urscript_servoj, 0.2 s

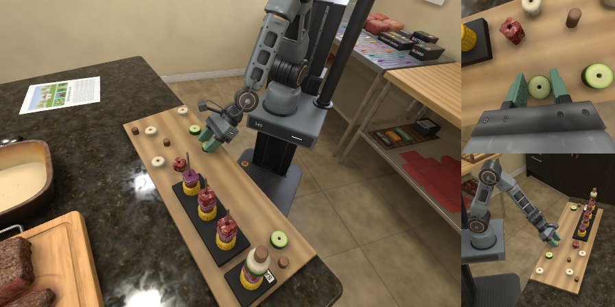R joints 10 13 137 -125 21 -36, 475 -127 40, 60 -40 -69, -56 -83 0, 39. Torso joints 495. Base. Camera 908 151 552, -62 -27 -74, -45 89 5
servoj([0.1686, 0.2201, 2.3825, -2.1743, 0.3698, -0.6315])
rq_move(148)
set_torso([0.495])
set_base([0.000, 0.000, 0.0000])

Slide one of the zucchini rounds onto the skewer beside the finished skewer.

servoj([0.1619, 0.1889, 2.3759, -2.0800, 0.3529, -0.7264])
rq_move(155)
set_base([0.000, 0.000, 0.0002])
